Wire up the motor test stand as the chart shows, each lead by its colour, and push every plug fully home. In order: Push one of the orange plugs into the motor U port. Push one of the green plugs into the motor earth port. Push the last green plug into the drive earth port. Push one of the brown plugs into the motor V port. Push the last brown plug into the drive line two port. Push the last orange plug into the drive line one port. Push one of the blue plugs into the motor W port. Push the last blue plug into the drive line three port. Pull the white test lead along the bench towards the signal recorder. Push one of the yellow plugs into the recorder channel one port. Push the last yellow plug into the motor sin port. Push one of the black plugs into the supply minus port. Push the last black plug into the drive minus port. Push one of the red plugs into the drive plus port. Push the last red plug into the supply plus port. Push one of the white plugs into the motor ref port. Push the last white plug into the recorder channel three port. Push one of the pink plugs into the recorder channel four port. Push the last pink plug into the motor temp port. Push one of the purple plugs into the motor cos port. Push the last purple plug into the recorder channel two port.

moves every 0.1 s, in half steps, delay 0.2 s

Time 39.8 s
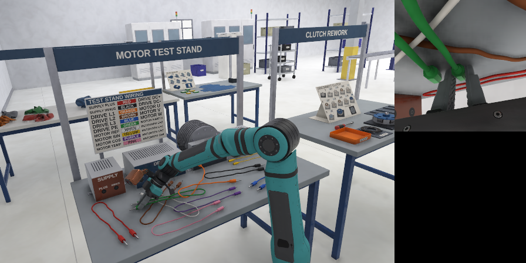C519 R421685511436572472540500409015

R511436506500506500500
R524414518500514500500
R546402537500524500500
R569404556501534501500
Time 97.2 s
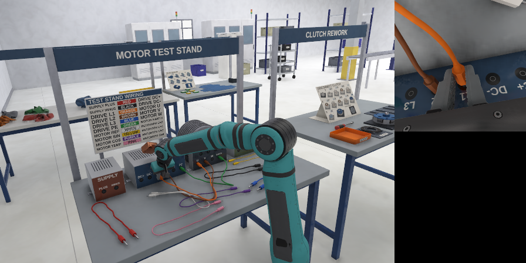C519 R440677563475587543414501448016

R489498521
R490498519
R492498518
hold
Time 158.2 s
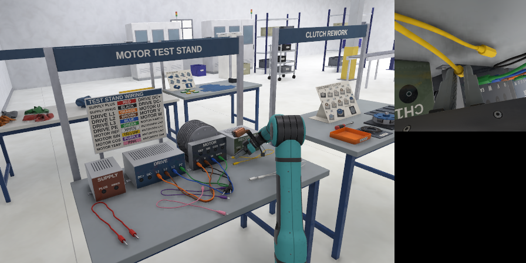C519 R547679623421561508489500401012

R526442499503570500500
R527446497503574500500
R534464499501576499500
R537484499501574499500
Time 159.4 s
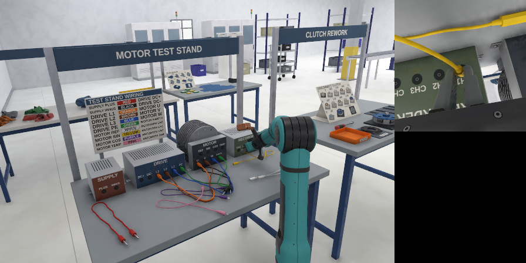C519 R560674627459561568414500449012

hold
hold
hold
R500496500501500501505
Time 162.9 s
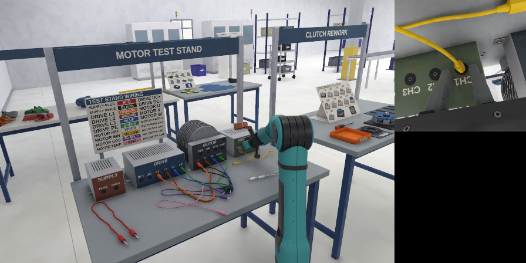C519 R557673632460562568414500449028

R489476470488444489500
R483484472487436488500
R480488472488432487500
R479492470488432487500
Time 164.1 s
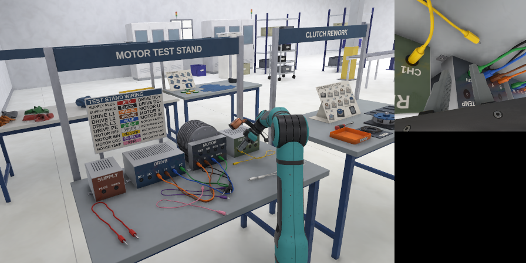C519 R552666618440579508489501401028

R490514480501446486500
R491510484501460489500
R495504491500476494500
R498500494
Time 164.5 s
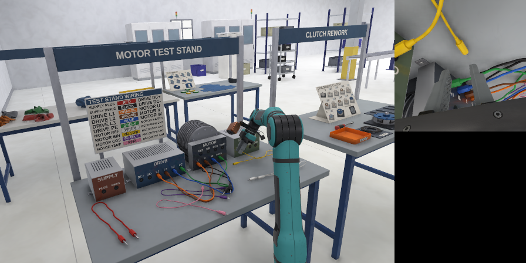C519 R549670614450586485529501404028

hold
hold
hold
R495510494498500507500
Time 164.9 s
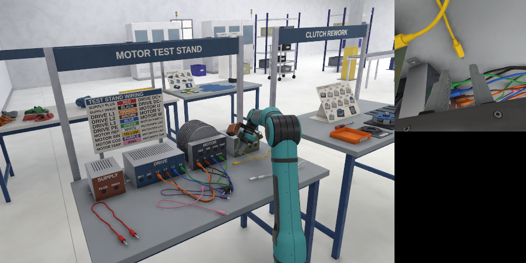C519 R549670614454587480539500408028

R491526492495502512500
R486548491492502521500
R481562490489502523500
R481562490493502519500
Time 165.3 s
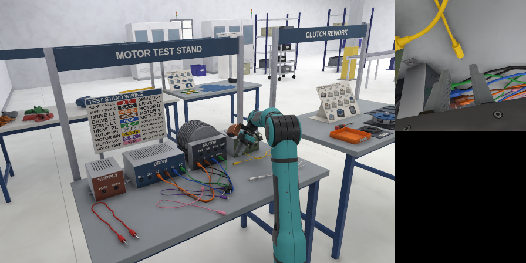C519 R548673613451584479539500408028

R482554489
R486538491498500504500
R491522492
R495512497
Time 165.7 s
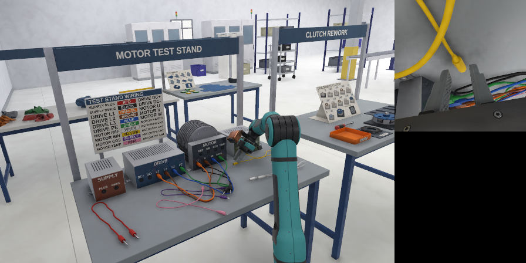C519 R545683612442578476538500408028

hold
hold
R500496497500500500472
R500496497
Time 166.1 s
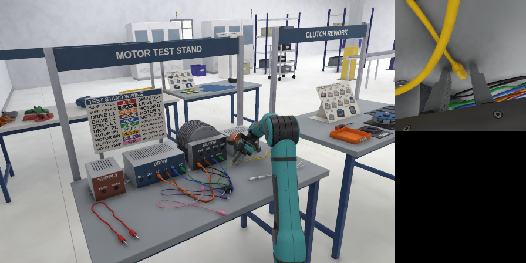C519 R544686612442578476538500408028

hold
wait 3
R500484497
R500468497501502501500
R496446496501510501500
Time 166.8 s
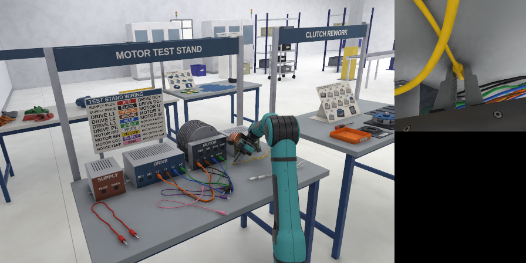C519 R544686611442578476538500408012

R488432492501520501500
R478426487500536500500
R470428484500550500500
R464434481503562500500
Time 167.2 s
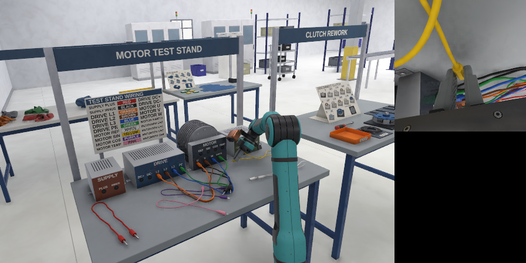C519 R544681611441578477536500407012

R460440479503568500500
R455450476503570500500
R448460474501572501500
R442474468501572501500
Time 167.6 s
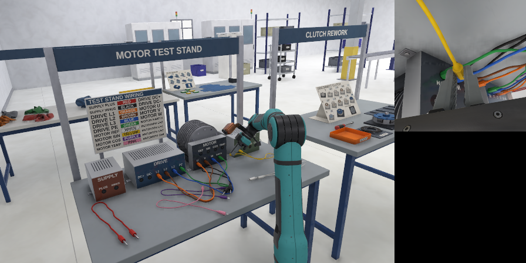C519 R539670609438578494509500400012

R440480465501572501500
R438484464503572500500
R438482464503572500500
R440480465501572499500
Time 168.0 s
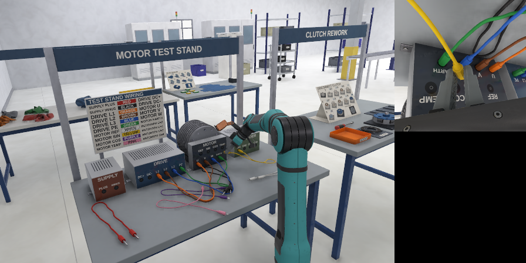C519 R530664605441578522464499407012

R441476467503570500500
R443476475503564500500
R447484486503554500500
R453502504501538501500
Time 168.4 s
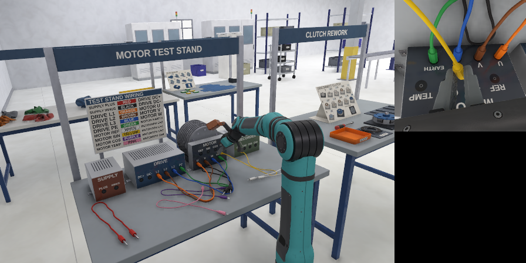C519 R520661599456578543430500429012

R462520520501524501500
R473524527
R482518522
R491508511
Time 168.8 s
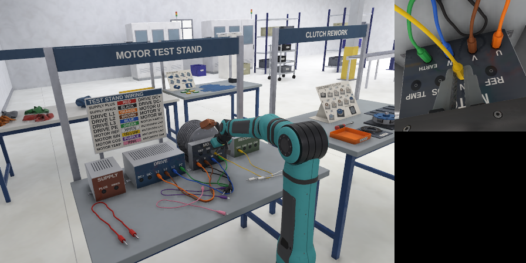C519 R512661599468578554414500449012

hold
hold
hold
R500498500500500500505
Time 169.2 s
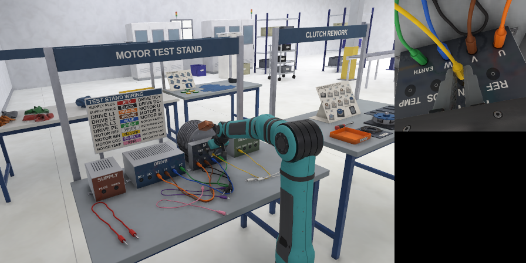C519 R510664602469578555413500450012

R500498503
R497498505499500499500
R495496510
R494496511
R494496511
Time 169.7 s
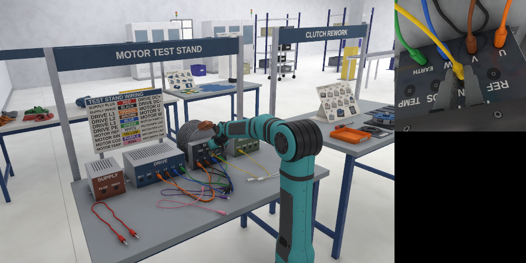C519 R509664603469578554413500450012

R492498509
R491498511
R492498512
R491498514
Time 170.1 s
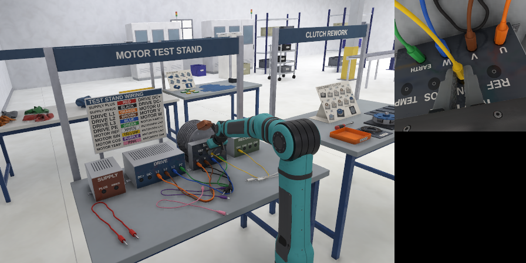C519 R508663605469578554413500450012

R491498514
R491498516
R489498518
hold
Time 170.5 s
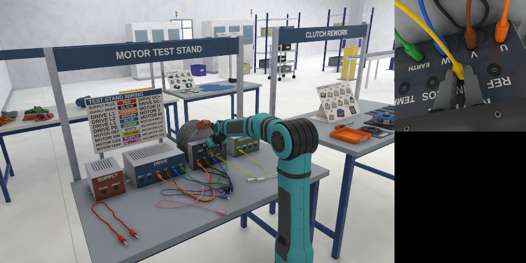C519 R507663606470579553413500450012

R494498511
hold
hold
R497498505503500500490
R500498500500500500500
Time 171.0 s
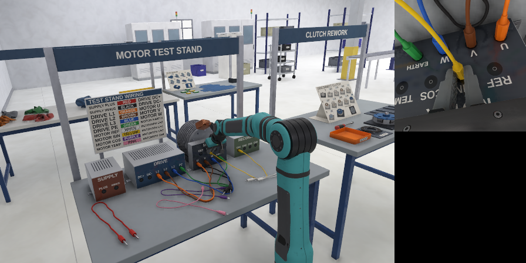C519 R507663607470579553413500450012

hold
R500498500500500500511
hold
R500498497
hold
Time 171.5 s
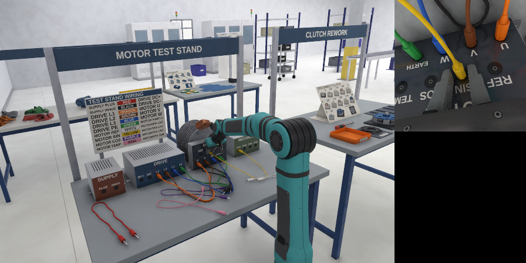C519 R507664607470580552413500450023

hold
hold
hold
R505486490
R510474481500500500506
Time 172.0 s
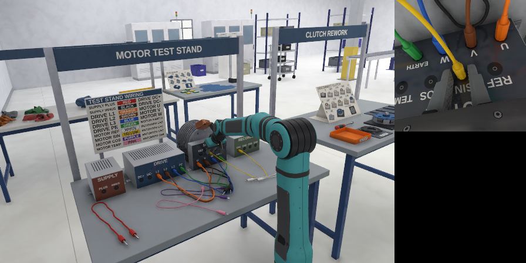C519 R507664607470580552413500450023

R518456466500494500500
R523448453500486500500
R523456442499470499500
R522470435497456497500
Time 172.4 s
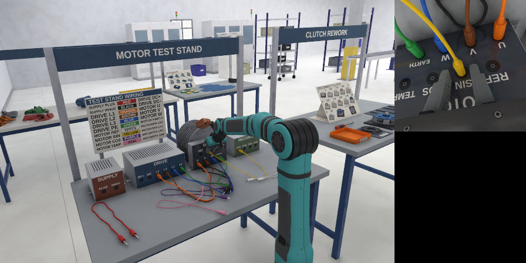C519 R508661605470580552413500450029

R521486433496442496500
R520492432496434496500
R518496430496432496500
R517498429496430496500
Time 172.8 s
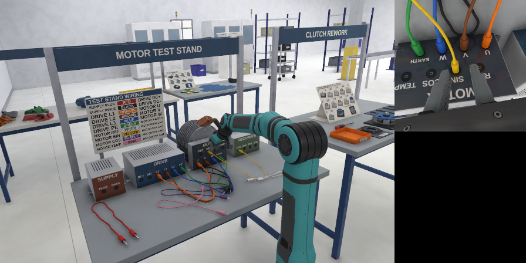C519 R512655595461581544426501433029

R517498429496430496500
R520498429495428494500
R521498428496428493500
R521498428496430493500
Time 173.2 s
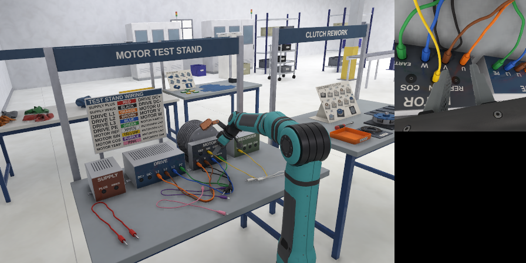C519 R515655584450583525457502410029

R521498428498430494500
R521498428498430494500
R521498428499428493500
R521498428499428493500
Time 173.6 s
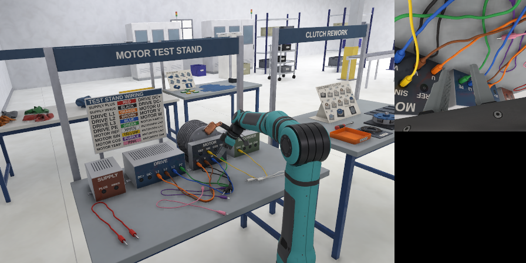C519 R518655572448585504496502400029

R524500428500430492500
R524500428500430492500
R525502429502430493500
R524506431502428493500
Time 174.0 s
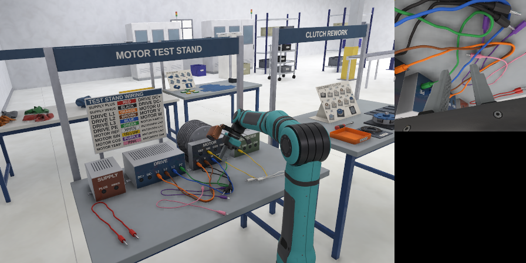C519 R521655561453587484535502406029

R522516438502430493500
R520530447502430493500
R518542454503430495500
R518552460503430495500
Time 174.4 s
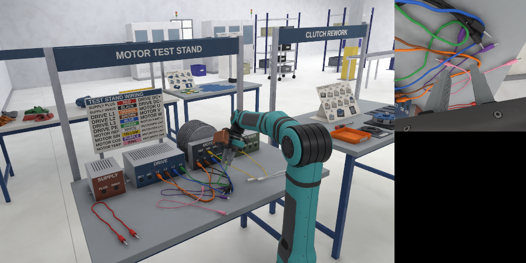C519 R525656551464589471565502424029

R518556463504430496500
R515554465504434496500
R513544472504446496500
R508532479503460497500
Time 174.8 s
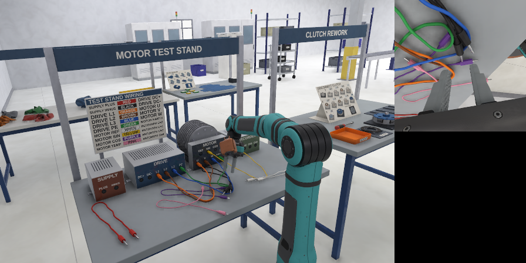C519 R528664543482590461591501459029

R505518488501476499500
hold
hold
hold
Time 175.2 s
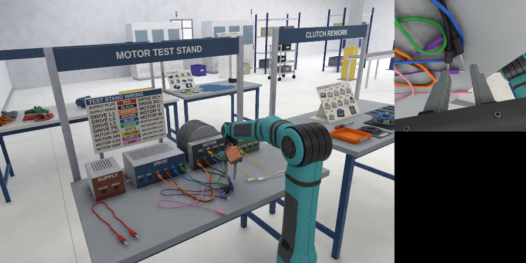C519 R530671539494591460599500485029

hold
R500508482500500500485
R496518463
R493536444
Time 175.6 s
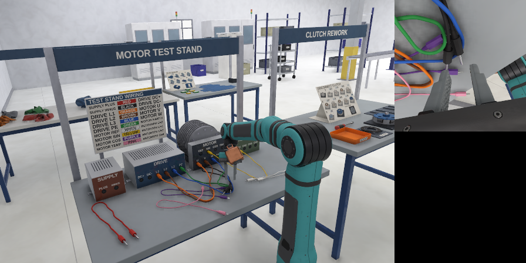C519 R530671539494591460599500486025

R494548439
R495554456
R500550479
R500540497
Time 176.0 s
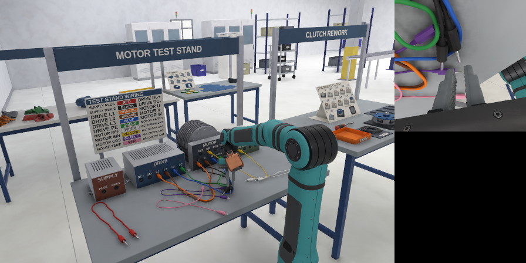C519 R529677531495591460599500486014

R501526504
R501514501
hold
hold
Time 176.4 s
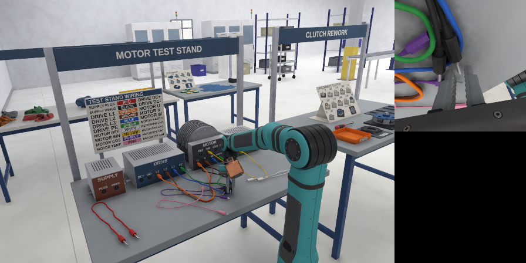C519 R528684530495591460599500486014

hold
R501498499501500499486
hold
hold
hold
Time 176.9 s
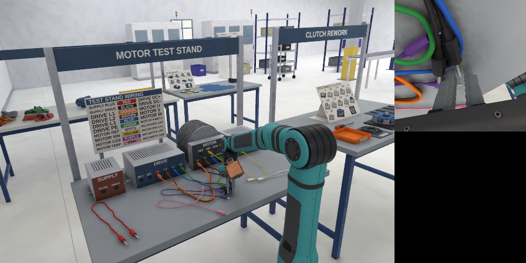C519 R529684530495591460599500486006

hold
hold
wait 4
R504490496
R510484491499500501500
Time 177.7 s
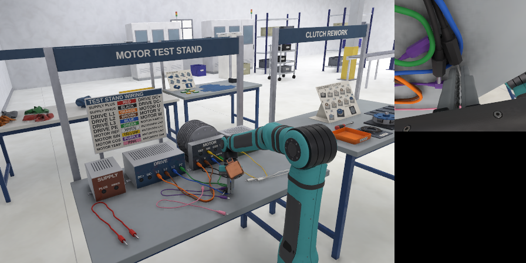C519 R529684530495592460599500486005

R525480477
R542484466
R552494456
R554504455
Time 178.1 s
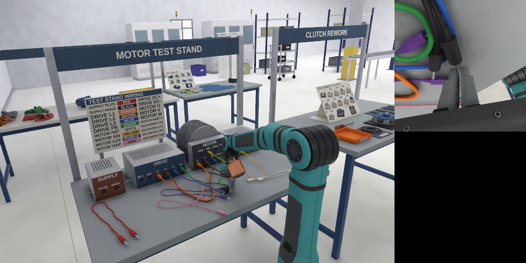C519 R531682528494591460599500487005

R545512463
R533514474
R518510484
R509506492500500500524
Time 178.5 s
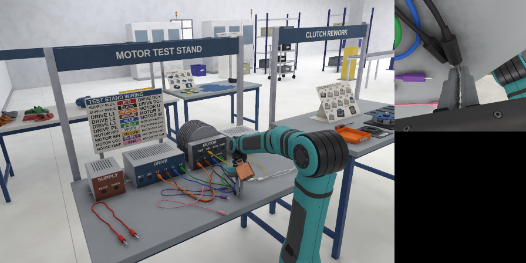C519 R538683522494591460599501486005

hold
hold
hold
hold
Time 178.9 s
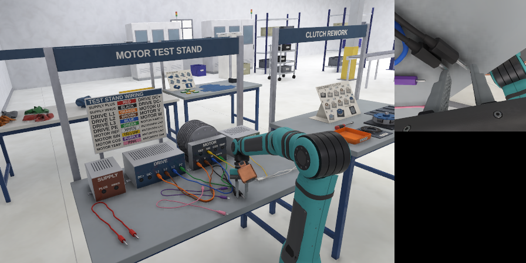C519 R540684521494591460599500486029

hold
R503494497500490497484
R506488495500478497500
R510480494500460497500
R513474491500446500500
